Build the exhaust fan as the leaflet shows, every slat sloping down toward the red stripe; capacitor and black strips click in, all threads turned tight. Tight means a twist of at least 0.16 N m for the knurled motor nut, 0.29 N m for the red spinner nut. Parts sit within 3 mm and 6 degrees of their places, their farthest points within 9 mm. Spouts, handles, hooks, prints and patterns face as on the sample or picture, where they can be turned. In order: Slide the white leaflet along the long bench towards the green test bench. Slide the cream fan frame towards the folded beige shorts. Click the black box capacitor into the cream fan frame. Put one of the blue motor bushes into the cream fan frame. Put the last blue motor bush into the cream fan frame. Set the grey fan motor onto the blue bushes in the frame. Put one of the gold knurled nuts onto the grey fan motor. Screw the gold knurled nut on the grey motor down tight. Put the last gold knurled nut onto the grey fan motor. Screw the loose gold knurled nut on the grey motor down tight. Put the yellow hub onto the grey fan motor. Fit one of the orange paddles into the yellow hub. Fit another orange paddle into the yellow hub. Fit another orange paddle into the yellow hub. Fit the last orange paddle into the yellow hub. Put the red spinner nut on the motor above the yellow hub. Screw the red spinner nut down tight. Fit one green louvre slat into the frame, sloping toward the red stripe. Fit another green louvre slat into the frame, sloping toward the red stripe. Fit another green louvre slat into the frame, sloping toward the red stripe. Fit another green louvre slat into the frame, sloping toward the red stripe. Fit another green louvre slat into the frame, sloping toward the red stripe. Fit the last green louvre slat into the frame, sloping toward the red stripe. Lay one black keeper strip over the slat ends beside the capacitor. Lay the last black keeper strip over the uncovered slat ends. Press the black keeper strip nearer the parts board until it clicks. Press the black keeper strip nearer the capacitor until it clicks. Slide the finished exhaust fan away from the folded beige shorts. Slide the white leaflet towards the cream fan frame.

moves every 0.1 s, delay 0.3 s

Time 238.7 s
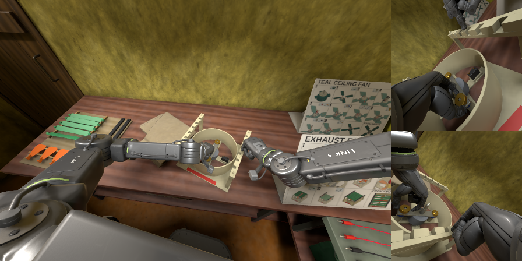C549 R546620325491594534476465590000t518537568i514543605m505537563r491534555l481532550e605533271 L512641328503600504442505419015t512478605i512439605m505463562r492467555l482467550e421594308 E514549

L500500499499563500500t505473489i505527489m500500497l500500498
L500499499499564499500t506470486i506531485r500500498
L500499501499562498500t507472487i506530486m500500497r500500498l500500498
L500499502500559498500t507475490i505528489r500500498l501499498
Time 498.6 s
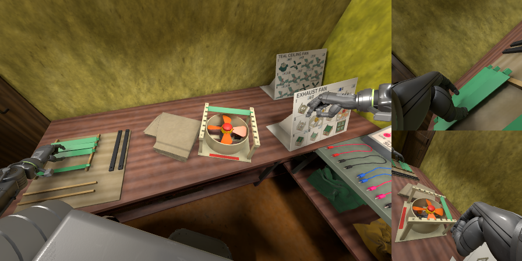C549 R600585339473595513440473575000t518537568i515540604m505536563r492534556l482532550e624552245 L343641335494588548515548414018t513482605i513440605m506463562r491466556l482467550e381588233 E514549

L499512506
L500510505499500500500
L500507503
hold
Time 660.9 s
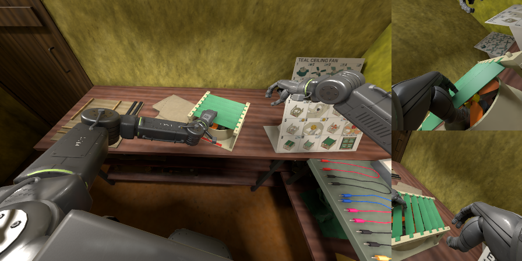C549 R573584360481594527481469593025t513520604i520558605m506558605r491534555l482533550e616564259 L521623371530579554463562431022t512485604i512437605m506463562r492467555l482467550e429577317 E514549

R505498470501487500500 L485474487498502501500
R505499468501486500500 L478470487497505502500
R505499468500486500500 L467468487495508503500
R505499469500486500500 L453468485493511505500
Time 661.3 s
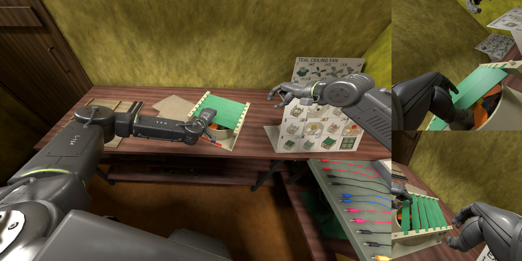C549 R574583354479594526473469591025t513520604i520558605m506558605r491534555l482533550e618564255 L519618368530579553462561431022t512485604i512437605m506463562r492466555l482467550e426575317 E514549

R504499472500487500500 L440474483492513506500t500495500i500504500e438462470
R503499477500490500500 L430485481491515506500t501495500e435465460
R502499483500493500500 L425496481491516507500t500498500i500501500e438469454
Re501499496 L422504481491516507500t500499500i500501500e445472449
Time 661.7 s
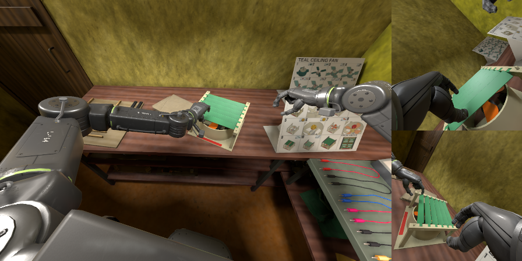C549 R576583344476594523460469586025t513520604i520558605m506558605r491534555l482533550e621565247 L508608364531583546454556431022t512485604i512437605m506463562r492466555l482467550e414565314 E514549

L430507483492514507500t501495499i501505499m499500499r500500499l500500499e458476454
L446506487494510505500t500499500i500501500m499500501r500500501l501500500e472482466
L462505490495507503500t500495499i500504499m500500499r500500499l500500499e482486476
L471503493496506503500t500501501i500499501m500500501r500500501l500500501e491486485
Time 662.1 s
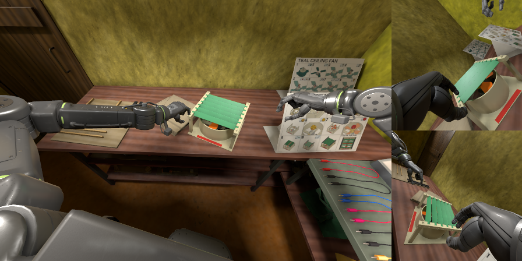C549 R577584339474594521453469582025t513520604i520558605m506558605r491534555l482533550e623565243 L485607358531589533438545436016t512481604i513440605m506463562r492466555l482467550e394555301 E514549

L475504494497505503500t500497500i500502500m500499500r500499500l500501500
L474503494498504503500t500503501i500498501m500500501r500500501l500500501
L474503494498504503500t500502500
L471503494498505504500
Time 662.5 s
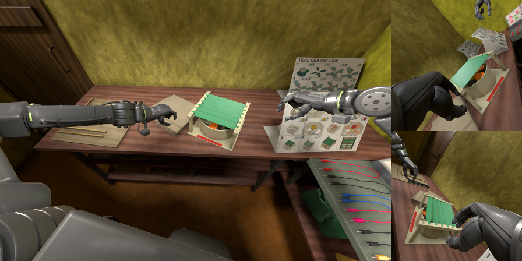C549 R577583339474594521453469582025t513520604i520558605m506558605r491534555l482533550e623565243 L472608355530592526431539439011t513478604i513443605m505464561r492467555l482467549e386550291 E514549

L470504493497506504500
L469504491497507504500
L468504490497508503500
L460505488497509504500
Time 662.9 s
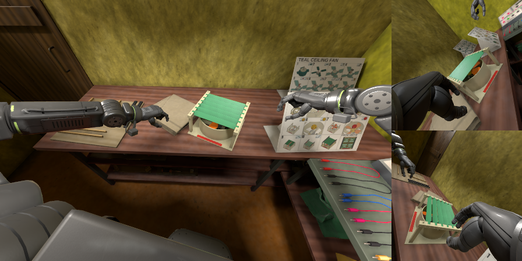C549 R577583339474594521453469582025t513520604i520558605m506558605r491534555l482533550e623565243 L462609353527594522427534442015t513480605i513441606m505464562r492467556l482467550e383547286 E514549

L446507486496511506500
L434509483495514509500e488516469
L426510481495515510500e490511472
L423511480495516511500e493506477
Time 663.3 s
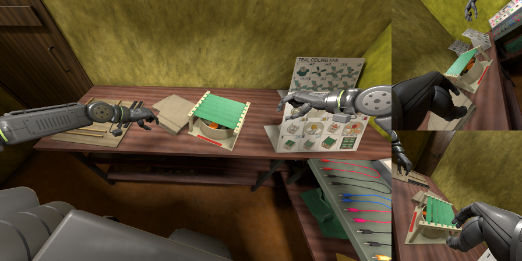C549 R577583339474594521453469582025t513520604i520558605m506558605r491534555l482533550e623565243 L453611351525595517421530446015t513480604i513441606m505464562r492467556l482467550e378553277 E514549

L422511480495516511500e494503482
L423511481495515511500e497502488
L427511482496515511500
L434510483497513510500
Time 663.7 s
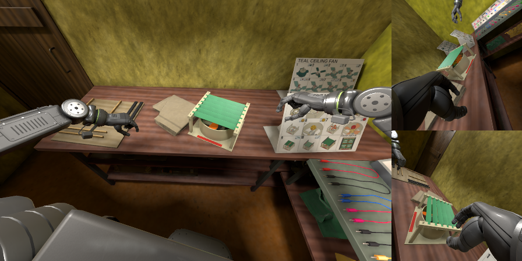C549 R577584339474594521453469582025t513520604i520558605m506558605r491534555l482533550e624565243 L430615345518598509411520458015t513480604i513441606m505464562r492467556l482467550e375560267 E514549

L443508485497511510500
L455506488498509508500
L468504491498507506500
L480503494499504505500
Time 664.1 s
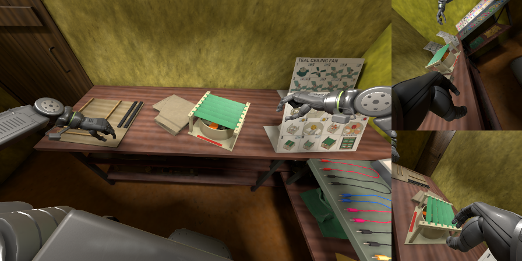C549 R577583339474594521453469582025t513520604i520558605m506558605r491534555l482533550e624565243 L404619339507600502404507474015t513480604i513441606m505464562r492467556l482467550e374560263 E514549

L489502497499502503500
hold
hold
hold
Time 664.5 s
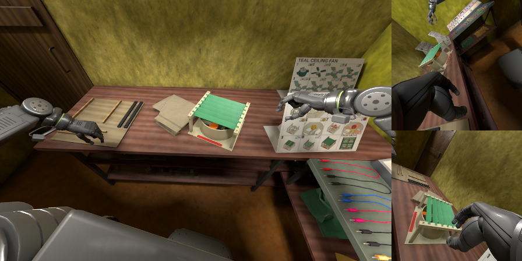C549 R577583339474594521453469582025t513520604i520558605m506558605r491534555l482533550e624565243 L394620336501600500402501481015t513480604i513441606m505464562r492467556l482467550e374560263 E514549

L501499499
hold
hold
R501499499 L502498499
R502499498
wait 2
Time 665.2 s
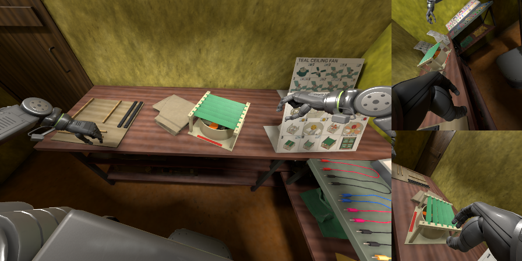C549 R577583339474594521453469582025t513520604i520558605m506558605r491534555l482533550e624565243 L392621336500600500402500481015t513480604i513441606m505464562r492467556l482467550e374559263 E514549

hold
hold
B501502498
B506510492
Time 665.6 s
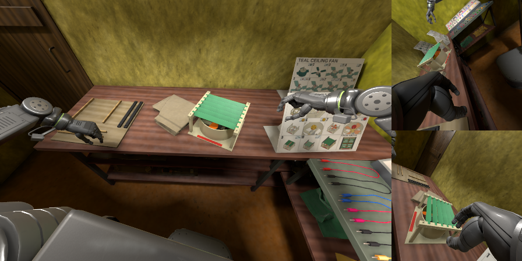C549 R577583339474594521453469582025t513520604i520558605m506558605r491534555l482533550e624565243 L393620336500600500402500481015t513480604i513441606m505464562r492467556l482467550e374559263 E514549

B513521483
B521532474
B527541466
B532548460
R499500501 B535552456
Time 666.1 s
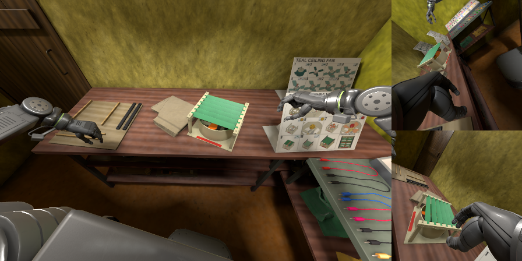C548 R577583340473594521453468582025t513520604i520558605m506558605r491534555l482533550e621565245 L392620337500600500402500481015t513480604i513441606m505464562r492467556l482467550e372559267 E514549

B536554455
B536553455
B535551456
B531547460
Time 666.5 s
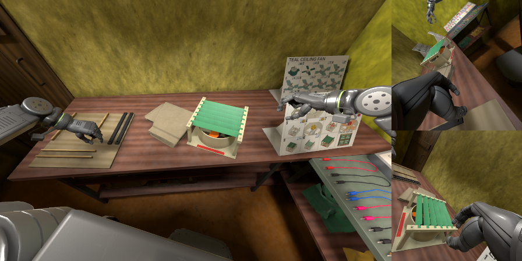C549 R577583339474594521453469582025t513520604i520558605m506558605r491534555l482533550e624565243 L393621336500600500402500481015t513480604i513441606m505464562r492467556l482467550e374559264 E514549

B526540467
L502498497 B520531474
B514521482
B506510491
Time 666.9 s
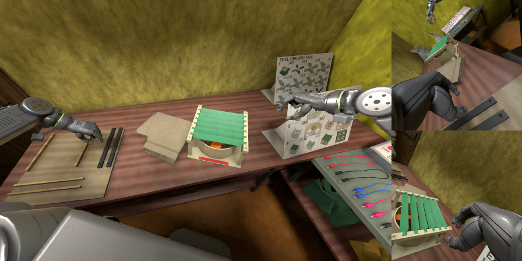C549 R577583339474594521453469583025t513520604i520558605m506558605r491534555l482533550e624565242 L393621336500600500402500481015t513480604i513441606m505464562r492467556l482467550e374559263 E514549

hold
hold
hold
hold
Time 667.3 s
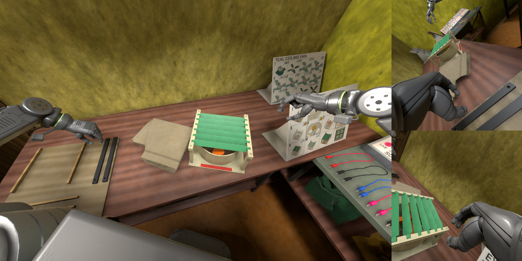C549 R578583339474594521453469583025t513520604i520558605m506558605r491534555l482533550e625565241 L393621335500600499402500481015t513480604i513441606m505464562r492467556l482467550e374559262 E514549

hold
hold
R501499498500500500500
hold
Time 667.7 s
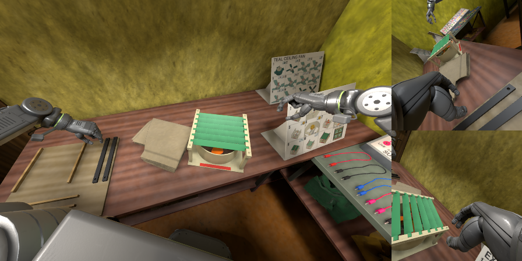C549 R577583339474594521453469582025t513520604i520558605m506558605r491534555l482533550e623565243 L393620336500600500402500481015t513480604i513441606m505464562r492467556l482467550e373559264 E514549

hold
hold
hold
L501507499
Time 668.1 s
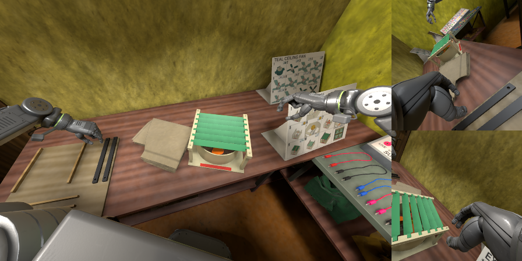C549 R577583339474594521453469582025t513520604i520558605m506558605r491534555l482533550e624565243 L393621336500600500402500481015t513480604i513441606m505464562r492467556l482467550e374559263 E514549

L501516499
L501531500
L502542501
L501546501
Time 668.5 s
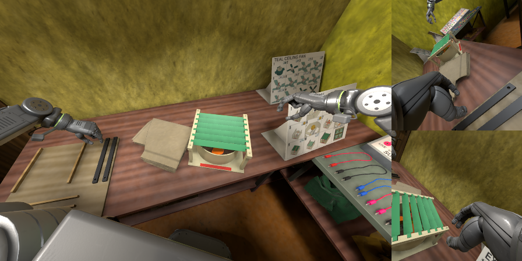C549 R577583339474594520453469583025t513520604i520558605m506558605r491534555l482533550e624565243 L393621336500600500402500481015t513480604i513441606m505464562r492467556l482467550e374559263 E514549

L501544501
L501535500
L501525499501500501500
L500514499
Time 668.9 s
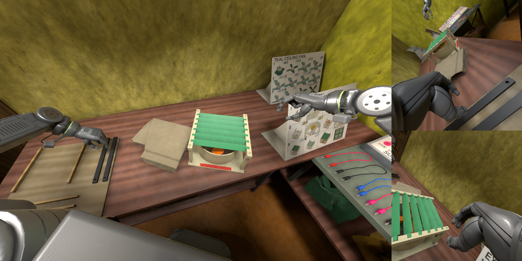C549 R577583339474594520453469583025t513520604i520558605m506558605r491534555l482533550e624565243 L393631337500600499402500482015t513480604i513441606m505464562r492467556l482467550e375559269 E514549

hold
hold
hold
hold
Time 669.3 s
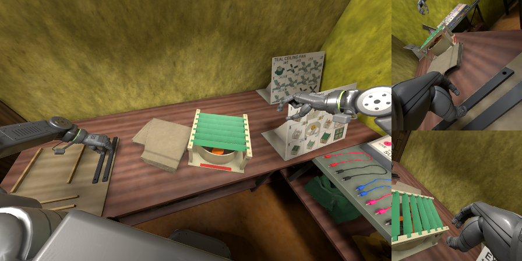C549 R577583339474594520453469583025t513520604i520558605m506558605r491534555l482533550e624565243 L393642337500600500402500482015t513480604i513441606m505464562r492467556l482467550e377559274 E514549

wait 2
L500504499
L500510499
L499515499
L500516499500501500500
L500515499
